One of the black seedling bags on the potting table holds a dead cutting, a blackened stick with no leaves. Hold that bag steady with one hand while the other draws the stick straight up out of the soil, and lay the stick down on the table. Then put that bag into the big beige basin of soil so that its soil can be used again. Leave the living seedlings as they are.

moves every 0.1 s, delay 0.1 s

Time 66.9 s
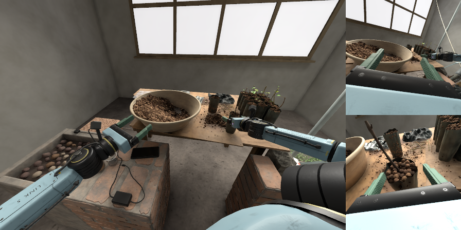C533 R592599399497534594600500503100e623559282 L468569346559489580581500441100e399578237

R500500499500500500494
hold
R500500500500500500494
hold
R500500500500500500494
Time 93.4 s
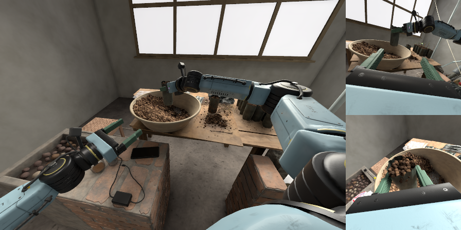C533 R493556413449538577584500555061e585538332 L461566336559490580581500441100e390576228

R518520544501513500500
R518525545501512500500e479508509
R518528546500511500500
R517528545500510500500
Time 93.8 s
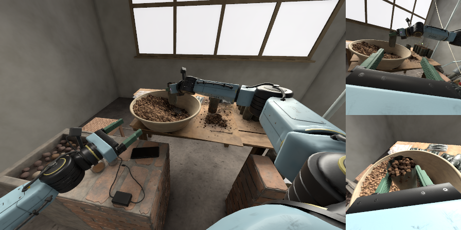C533 R500565430463537585592500540061e579541335 L461566336559490580581500441100e390576228

R517529545500510500500
R517529543500510500500
R515529539500509499500
R512529531500507499500
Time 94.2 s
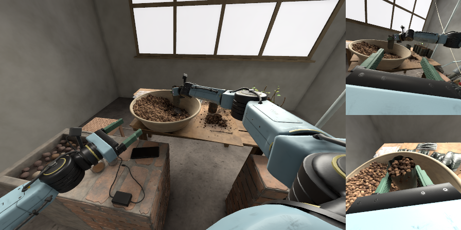C533 R507577449475538589596500526061e565546338 L461566336559490580581500441100e390576228

R508527521500505500500
R504522512501503500500
R501515504
R500509500
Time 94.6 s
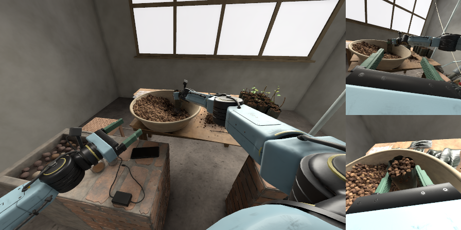C533 R511588457481537591598500520061e549552339 L461566336559490580581500441100e390576228

hold
hold
hold
hold
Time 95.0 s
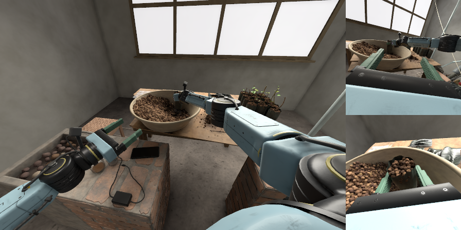C533 R511590457481537591598500520061e547553339 L461566336559490580581500441100e390576228

hold
R499499500
hold
hold
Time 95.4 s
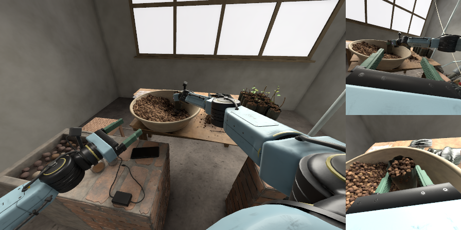C533 R510590457481537591598500520061e547553339 L461566336559490580581500441100e390576228

hold
R500500500
R500503500
R500508500
R500511500
R500512500
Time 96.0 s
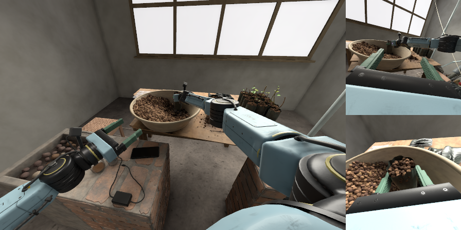C533 R510592457481537591598500520061e544555338 L461566336559490580581500441100e390576228

R500511500
R500507500
R500505500500500500540
R500503500500501500540
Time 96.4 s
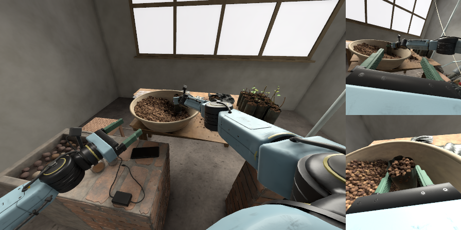C533 R510596457481537591598500520061e541557338 L461566336559490580581500441100e390576228

R500501500500501500540
R500501500
hold
hold
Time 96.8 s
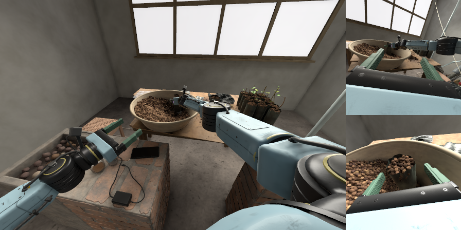C533 R510597457482537591598500519110e539557337 L461566336559490580581500441100e390576228

R500500500
hold
hold
hold
